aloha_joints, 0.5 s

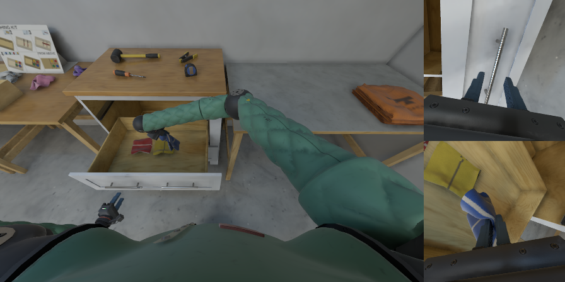R joints 74 -10 -108 72 54 -89 39, 724 300 661, 41 -30 -86, 68 -52 51, 8. L joints 38 78 -122 113 -69 -70 55, 362 533 522, 93 1 -37, -37 -1 -93, 39. Torso joints 619. Base. Head 0 53. Camera 134 9 1370, 60 0 -80, 0 -100 1
[0.656, 1.364, -2.123, 1.966, -1.199, -1.224, 0.962, 0.35, 1.299, -0.182, -1.892, 1.263, 0.945, -1.551, 0.682, 0.07, 0.619, 0.000, 0.000, 0.000, 0.000, 0.919]

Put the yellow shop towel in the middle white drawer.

[0.655, 1.363, -2.123, 1.965, -1.199, -1.225, 0.962, 0.35, 1.231, -0.237, -1.798, 1.178, 1.022, -1.594, 0.870, 0.04, 0.620, 0.000, 0.000, 0.000, -0.001, 0.919]
